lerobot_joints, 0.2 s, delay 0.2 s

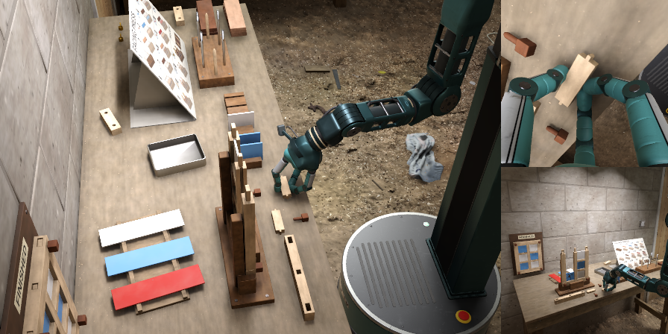R joints -20 -3 103 -18 -46 -158, 478 103 814, 28 2 -96, -96 -6 -28, 13, tips 0 -30 158, 6 3 146, -6 4 146. Torso joints 713. Base. Camera 662 1165 1926, -6 -72 -70, -100 9 -2
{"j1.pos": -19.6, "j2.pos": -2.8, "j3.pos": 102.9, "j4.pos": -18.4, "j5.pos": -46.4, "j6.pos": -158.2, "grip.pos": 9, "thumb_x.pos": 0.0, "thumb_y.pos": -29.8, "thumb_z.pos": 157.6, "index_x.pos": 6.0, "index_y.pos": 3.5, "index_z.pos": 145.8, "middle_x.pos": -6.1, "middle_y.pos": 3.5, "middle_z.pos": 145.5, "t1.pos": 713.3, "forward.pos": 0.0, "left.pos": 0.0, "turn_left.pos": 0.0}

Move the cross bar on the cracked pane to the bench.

{"j1.pos": -19.7, "j2.pos": -2.8, "j3.pos": 101.9, "j4.pos": -18.8, "j5.pos": -45.3, "j6.pos": -157.6, "grip.pos": 0, "thumb_x.pos": 0.0, "thumb_y.pos": -34.8, "thumb_z.pos": 156.6, "index_x.pos": -0.1, "index_y.pos": 0.0, "index_z.pos": 141.8, "middle_x.pos": -0.1, "middle_y.pos": 0.1, "middle_z.pos": 141.6, "t1.pos": 713.3, "forward.pos": 0.0, "left.pos": 0.0, "turn_left.pos": 0.0}
